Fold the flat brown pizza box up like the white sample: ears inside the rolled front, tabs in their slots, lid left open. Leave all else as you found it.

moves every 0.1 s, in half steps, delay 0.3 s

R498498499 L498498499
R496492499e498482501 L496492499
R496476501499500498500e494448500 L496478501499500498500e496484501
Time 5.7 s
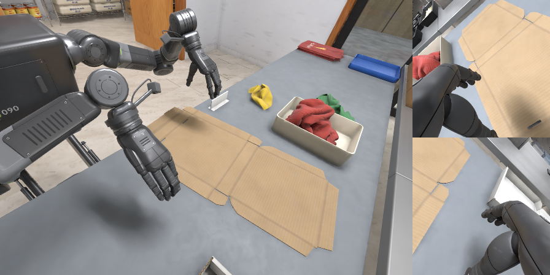C544 R480600320500600500580500440096t515488623i521606624m504606625r487607622l472604602e407569278 L504591411500600500420500560096t515512623i521394624m504394625r487393622l472396602e457597473

R496458501e487418504 L494458502e495466504
R496444501e484402509 L494444502e495448506
R496436499e483400512 L496436501e498436507
R496444499e485416513 L498446499e496442507
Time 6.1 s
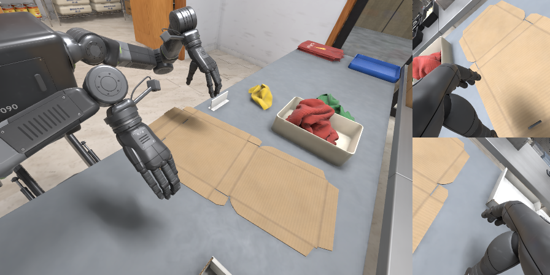C544 R480597320500600500580499440096t515488623i521606624m504606625r487607622l472604602e406565278 L504589411500600500420500560096t515512623i521394624m504394625r487393622l472396602e457596473

R498452499e488430514 L499452498e494448506
R499456498e490434514 L499454498e492450507
R500456500e490434514 L499454498e494450506
R498456499e491436513 L498456499e494452506
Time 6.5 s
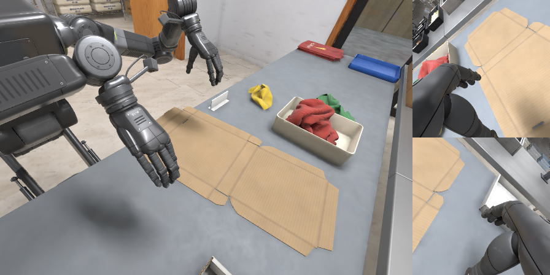C544 R480586321500600500580499440096t515488623i521606624m504606625r487607622l472604602e403546280 L503578411500600500420500560096t515512623i521394624m504394625r487393622l472396602e457584475

R498458499e491438513 L498458499e495454504
R498466499e493444512 L498462499500500500500e492458502
R499476498e495452512 L499474498e490470501
R498492499501500502500e498474507 L499490498
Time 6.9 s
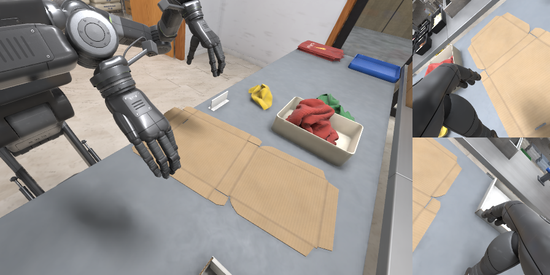C544 R480577320500600500580500440096t515488623i521606624m504606625r487607622l472604602e400533282 L504569411500600500420500560096t515512623i521394624m504394625r487393622l472396602e455573476

R498500499e502490506
hold
L498494499500500500500
hold
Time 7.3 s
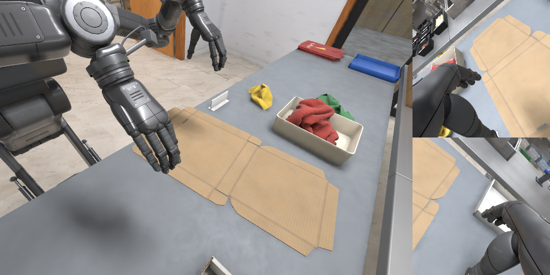C544 R480574320499600500580500440096t515488623i521606624m504606625r487607622l472604602e399524283 L504565411500600500420500560096t515512623i521394624m504394625r487393622l472396602e454567476

hold
B498503496
B494510489
B489518479
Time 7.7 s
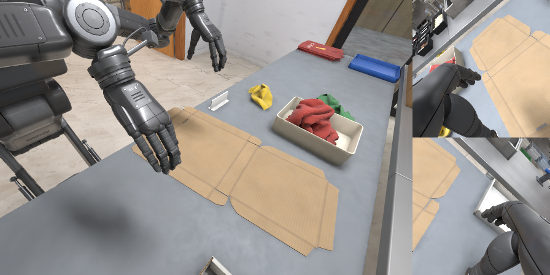C544 R481574320499600500580500440096t515488623i521606624m504606625r487607622l472604602e399524283 L504565411500600500420500560096t515512623i521394624m504394625r487393622l472396602e454567476

B484526469
B479534460
B476540453
B473546446
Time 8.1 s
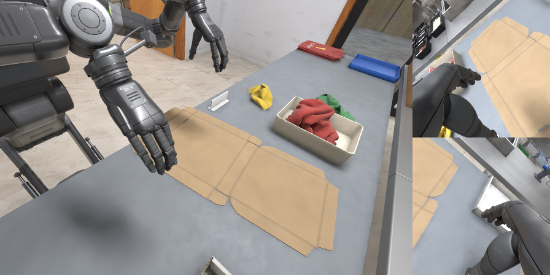C544 R478574320499600500577501437096t515488623i521606624m504606625r487607622l472604602e397524287 L506565410500600500423500563096t515512623i521394624m504394625r487393622l472396602e457567478

B471551440
B469555436
B467558432
B466560430
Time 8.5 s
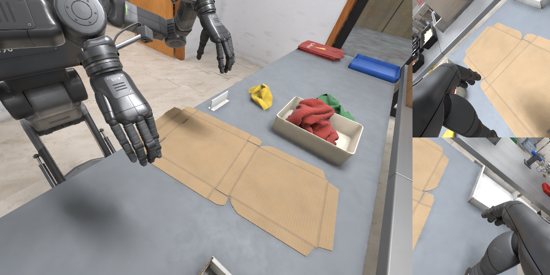C544 R471574326500600500567500426096t515488623i521606624m504606625r487607622l472604602e386523303 L512565410500600500433500574096t515512623i521394624m504394625r487393622l472396602e472567483

B466560430
B466560431
B468557433
B470553437
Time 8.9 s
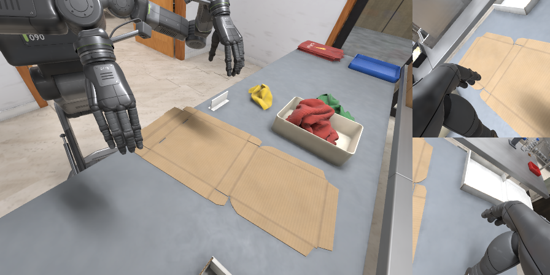C544 R463574334499600500551500414096t515488623i521606624m504606625r487607622l472604602e375524328 L520565408500600500449500586096t515512623i521394624m504394625r487393622l472396602e496567487

B472549442
B475543449
B478538456
B482530465
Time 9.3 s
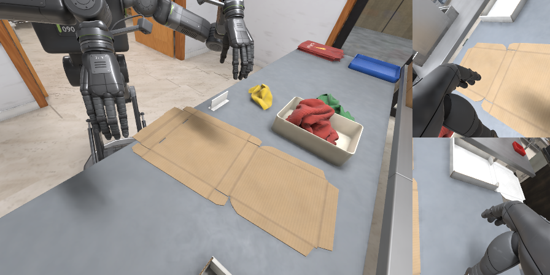C544 R456574342499600500533500406096t515488623i521606624m504606625r487607622l472604602e369524354 L527565404500600500467500594096t515512623i521394624m504394625r487393622l472396602e519567486

B486522474
B491514483
B496506492
hold
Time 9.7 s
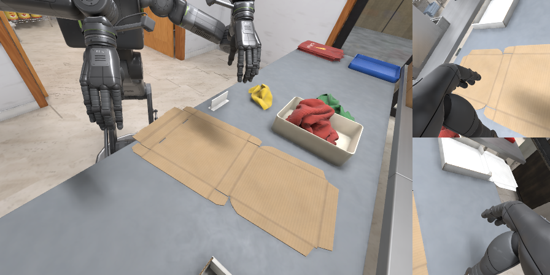C544 R454574349499600500521500402096t515488623i521606624m504606625r487607622l472604602e368524373 L531565401500600500479500598096t515512623i521394624m504394625r487393622l472396602e535567483

hold
hold
hold
hold
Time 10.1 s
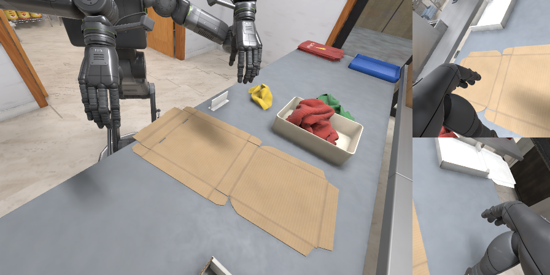C544 R452574349500600500519500402096t515488623i521606624m504606625r487607622l472604602e367524377 L531565400500600500481500598096t515512623i521394624m504394625r487393622l472396602e539566482

hold
hold
hold
Rt504502501i500502499
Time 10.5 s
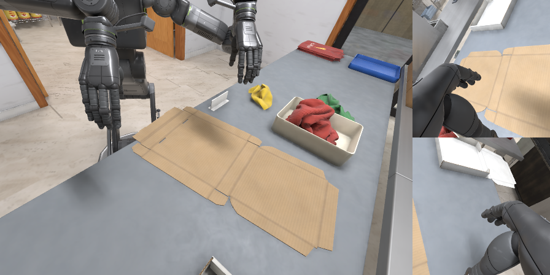C544 R453574349499600500519500402096t515488623i521606624m504606625r487607622l472604602e368524377 L532565400500600500481500598096t515512623i521394624m504394625r487393622l472396602e538567482

R499498502t531521502i501510496m500507499r500502499
Rt555551491i503526485m500518496r499512496l498504498
Rt555578471i505533477m500531489r497520491l494509493
Rt520589454i505528477m500537480r496532480l490515487
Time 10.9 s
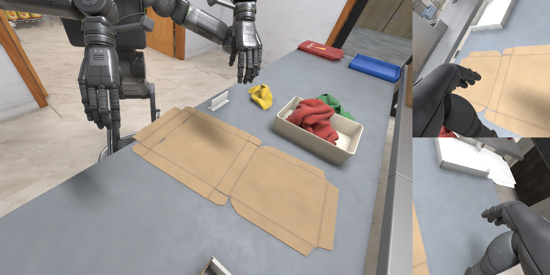C544 R453574349499600500519500402096t518489624i521606624m504606625r487607622l472604602e368524377 L531565400500600500481500598096t515512623i521394624m504394625r487393622l472396602e538567482

Rt490568460i503518483m501524485r496524482l490515485
Rt479538477i501508491m501512490
Rt485515492m500506494r499506493
Rt491506498i500501499
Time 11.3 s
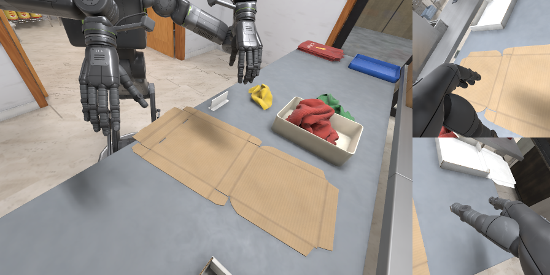C544 R453574349499600500519500402048t578577590i526637604m504644611r484634608l465614595e368524377 L531565400500600500481500598096t515512623i521394624m504394625r487393622l472396602e538567482

Ri500501499 Lt504498501i500498499
Rt497502499m500501499 Lt531479502i501490496m500493499r500498499
Ri500501498 Lt555449491i503474485m500482496r499488496l498496498
Rt501500499 Lt555422471i505467477m500468489r497480491l494491493
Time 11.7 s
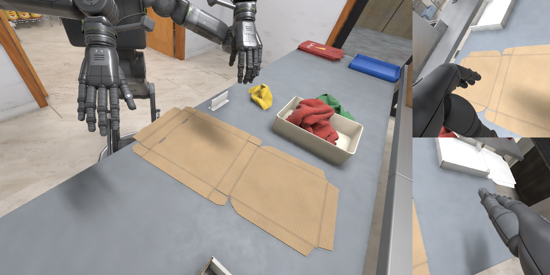C544 R453574349499600500519500402030t558602576i526641600m504653602r482644598l460620589e368524377 L531565400500600500481500598096t515512623i521394624m504394625r487393622l472396602e538567482

Lt520411454i505472477m500463480r496468480l490485487
Rt501500500i500501499 Lt490432460i503482483m500476485r496476482l490485485
Rt499501500i500501499 Li501492491m500489491
Lt485486493m501494494r499494493
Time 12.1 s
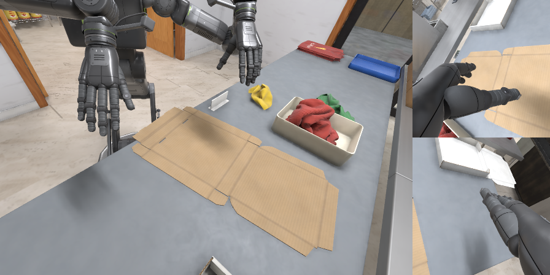C544 R453574349499600500519500402029t556604575i526640601m504654602r482644597l460620589e368524377 L531565400500600500481500598068t578452607i525368609m504368619r486377615l469391599e538567482

Ri500501498 Lt490494498i500499499
Ri501502497 Li500499499
R501500504503500497500 Lt496498499m500499499
R508504512506500492500 Lt499499499i500499498
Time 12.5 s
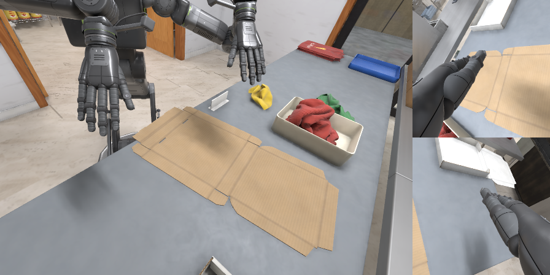C544 R453574349499600500519500402029t555604574i526641600m504654602r482644597l460620589e368524377 L531565400500600500481500598030t560399576i526359600m504348604r482357599l461380589e538567482

R515508521512502486500i500501499e502502499
R522512531519504480500e498496501
R529514539525506473500e496502499 Li500499499
R536514550530508468500e498504499 Li500499499
